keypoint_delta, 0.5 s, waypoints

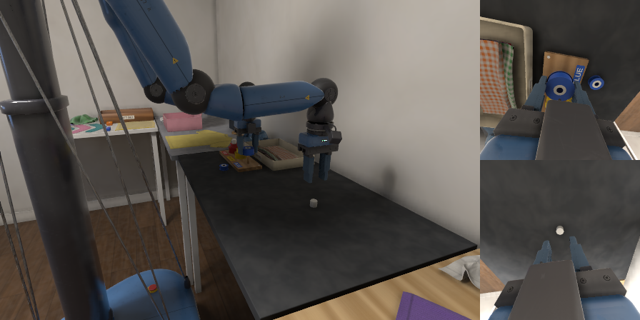R 206 288 703, 0 100 0, 94 0 33, 38. L 27 311 1037, 0 100 0, -94 0 -34, 51. Base. Camera 1151, 0 32 95, 100 1 0

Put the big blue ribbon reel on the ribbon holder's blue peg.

L500508500506500502495500498 B500500500
